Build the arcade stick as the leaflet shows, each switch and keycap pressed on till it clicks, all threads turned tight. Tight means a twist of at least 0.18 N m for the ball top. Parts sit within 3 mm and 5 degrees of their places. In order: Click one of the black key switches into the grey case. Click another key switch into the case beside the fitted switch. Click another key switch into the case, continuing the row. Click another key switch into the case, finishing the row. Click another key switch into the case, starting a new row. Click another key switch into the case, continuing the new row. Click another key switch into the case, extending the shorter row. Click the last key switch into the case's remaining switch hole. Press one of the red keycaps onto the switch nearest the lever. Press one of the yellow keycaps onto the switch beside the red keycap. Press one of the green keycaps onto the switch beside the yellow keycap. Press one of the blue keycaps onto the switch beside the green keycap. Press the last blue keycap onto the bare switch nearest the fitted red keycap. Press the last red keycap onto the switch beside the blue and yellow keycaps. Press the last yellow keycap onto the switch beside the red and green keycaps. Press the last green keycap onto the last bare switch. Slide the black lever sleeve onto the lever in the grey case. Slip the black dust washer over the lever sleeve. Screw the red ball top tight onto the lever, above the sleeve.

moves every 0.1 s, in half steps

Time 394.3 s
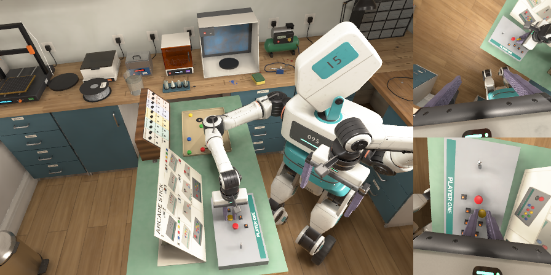C545 R505769395500600500400500491023e491708469 L572684362500600500430500571128e644639371

R500494500500500500510
R500494500500500500506
hold
hold
R500496504
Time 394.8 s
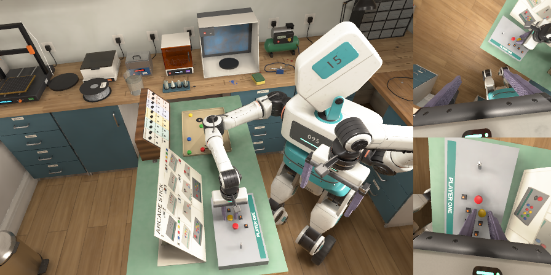C545 R505768395500600500400500491033e491708469 L573684362500600500430500571128e644639371

R497482510
R494464525
R487460556500500500506
R482470586
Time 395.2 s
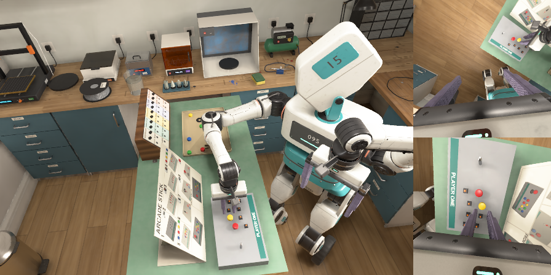C545 R504763399500600500400500491029e489705475 L573685362500600500430500571128e644639371

R478484601
R478494605e484494602
R478498605
R478500607
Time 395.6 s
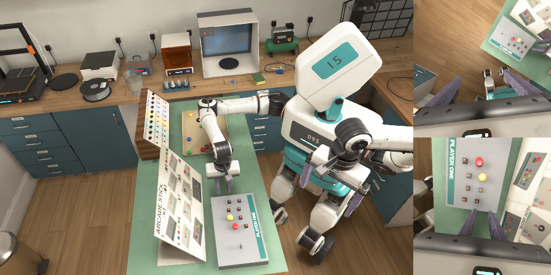C545 R498759424499600499400499491035e485704497 L573685362500600500430500571128e644639371

R478502607
R476502607
R476502607
R478500605
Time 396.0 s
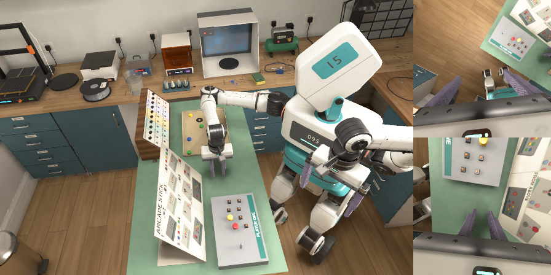C545 R493760447499600499400499491035e489705522 L573684362500600500430500571128e644639371

R478500605
R478502605
R478500605
R478500605
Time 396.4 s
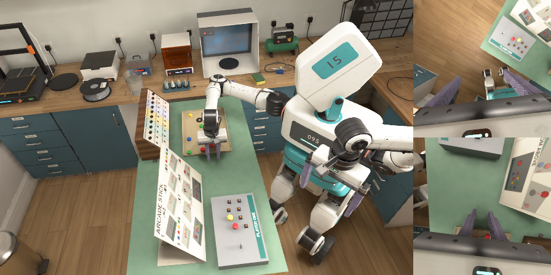C545 R488760470500600499400500491035e500705544 L573684362500600500430500571128e644639371

R476500605
R476500605
R476500605
R478500605e570500553
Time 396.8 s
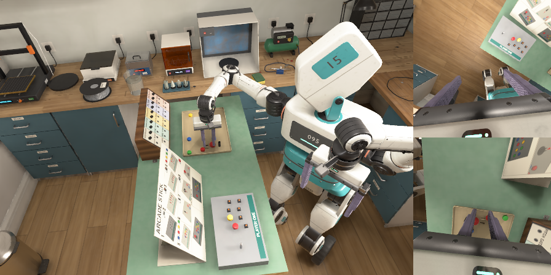C545 R483760493500600499400500491035e516703561 L573684362500600500430500571128e644639371

R478500605e567504544
R476500605e564500536
R476500605e559498530
R478500605e555500525
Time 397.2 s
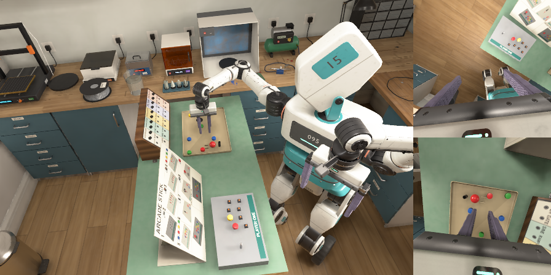C545 R478760517500600499400500491035e531704569 L573685362500600500430500571128e644639371

R478504605e544502518
R478510603e535500513
R477526597e531500511
R480542586e525500508
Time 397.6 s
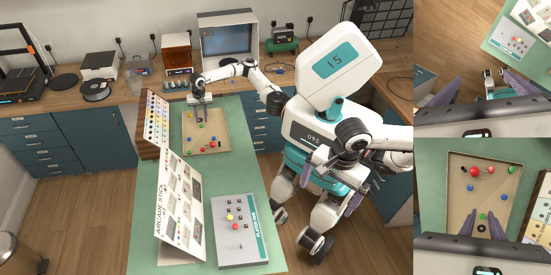C545 R474761537500600499400500491035e540704573 L573684362500600500430500572128e644639371

R488548558e515502505
R495544527e504504502
R499528508502500502500
hold
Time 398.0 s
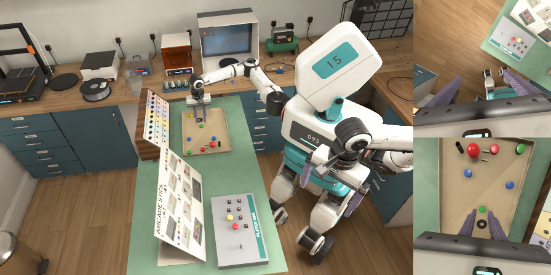C545 R472771547500600499400500491035e542704574 L572684362500600500430500571128e644639371

hold
hold
R498518498
R498536498
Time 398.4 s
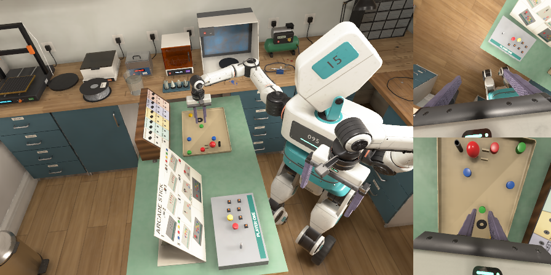C545 R472772547500600500400500491035e542704574 L573684362500600500430500571128e644639371

R498540498
R500536500
R502522500
hold
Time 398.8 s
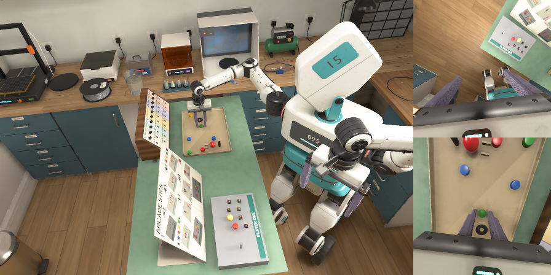C545 R472780547500600500400500491035e542704573 L573684362500600500430500571128e644639371

hold
R498500500500500500465
hold
R500500500
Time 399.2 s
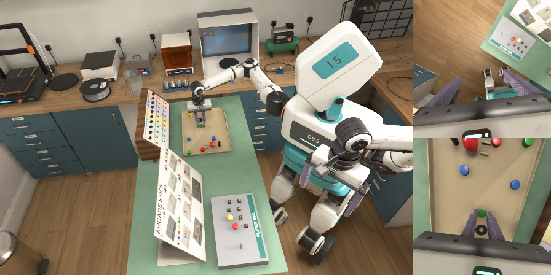C545 R471780547500600500400500491023e542704573 L573684362500600500430500571128e644639371

hold
R500496500
R500476498
R501452490e500502500
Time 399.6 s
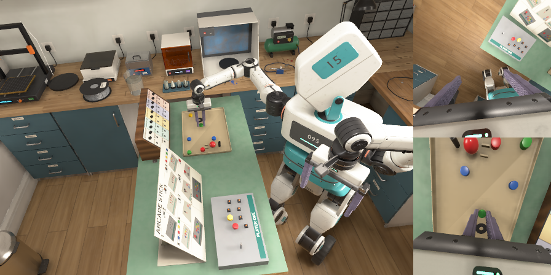C545 R471778547500600500400500491023e542704573 L572684362500600500430500571128e644639371

R509434467e496500496
R514430440e485498495
R518448418e475498492 Le500504496
R523470403e465500487
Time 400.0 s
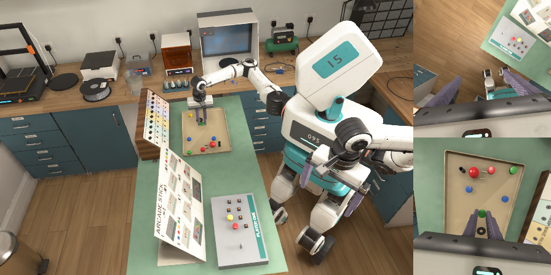C545 R475764532499600500400499491023e539704573 L573685362500600500430500571128e644639371

R524488395e456502484
R524496393
R524500393
R525500391
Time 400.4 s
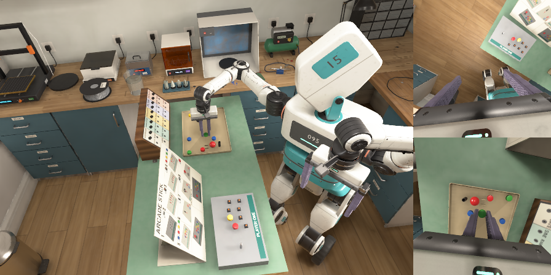C545 R480763509500600501400500491023e528704568 L573684362500600500430500571128e644639371

R525500391
R524500393
R524500393
R524502393
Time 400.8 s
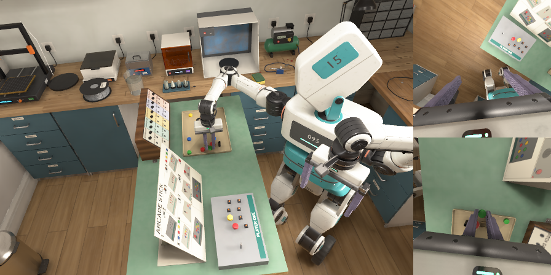C545 R486763485500600501400500491023e512704557 L573684362500600500430500571128e644639371

R524500395
R524500395
R524500393e437502410 Le498500500
R524500393e444498405
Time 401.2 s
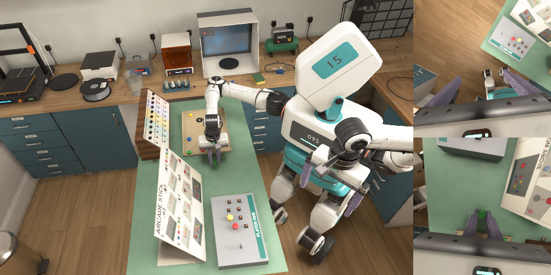C545 R491763461500600501400500491023e496705538 L573684362500600500430500571128e644639371

R524498393
R526500393
R524500393
R524500395
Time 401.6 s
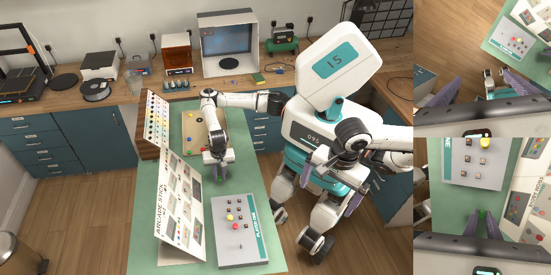C545 R496763438500600501400500491023e487705514 L573684362500600500430500571128e644639371

R524502395
R524502393e494496396
R524500393e506492397
R522500399
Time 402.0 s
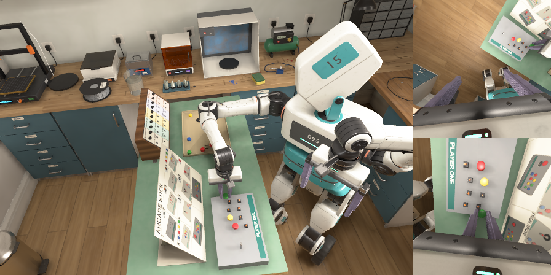C545 R502763414500600501400500491023e486705490 L573685362500600500430500571128e644639371

R516506422
R511512449
R504510476
hold
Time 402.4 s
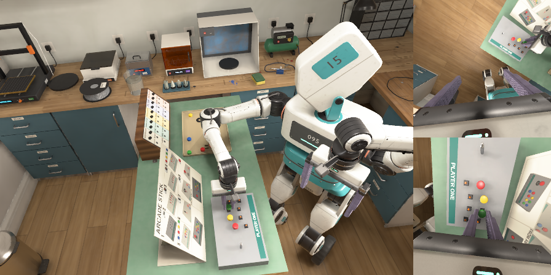C545 R504765405500600501400500491023e488705478 L573684362500600500430500571128e644640371

R500500500
R500500500
R500502500
R500508500
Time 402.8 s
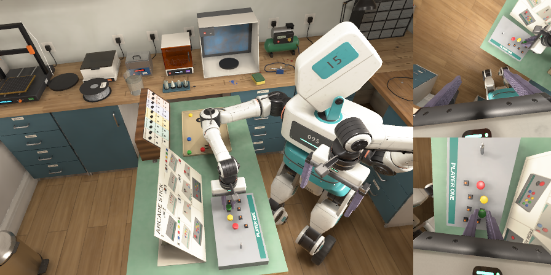C545 R504765405500600500400500491023e488705478 L573684362500600500430500571128e644640371

R500516500
R500518500
R500514500
R500514500
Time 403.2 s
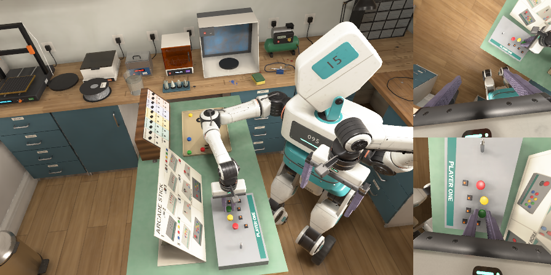C545 R504769405500600500400500491023e488707478 L573684362500600500430500571128e644640371

R500514500
R500518500
R500520500
R500510500500500498500
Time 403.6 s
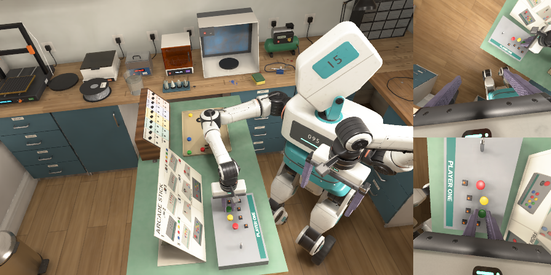C545 R504769405499600500400499491023e488707478 L573684362500600500430500571128e644640371

R500498500
R500494500
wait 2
R500494500500500500510
R500494500500500500506
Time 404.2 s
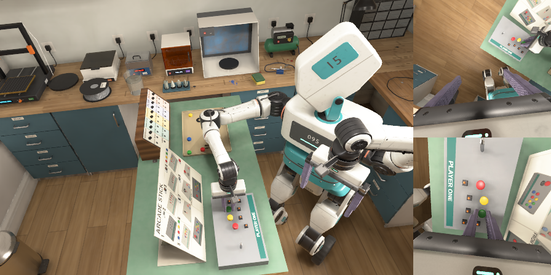C545 R504769405500600500400500491023e488707478 L572684362500600500430500571128e644640371

hold
hold
hold
hold
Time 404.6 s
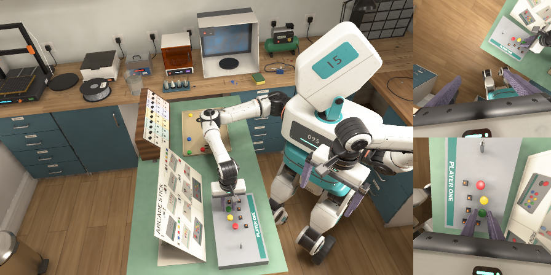C545 R504768405500600500400500491029e488707478 L573684362500600500430500571128e644640371

R499492506
R499472514
R496460537500500500506
R491464571
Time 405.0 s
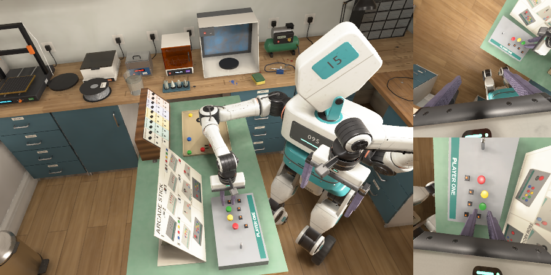C545 R503762411500600500400500491029e487705482 L573685362500600500430500571128e644640371

R487476594
R488488602
R488496604
R486500606
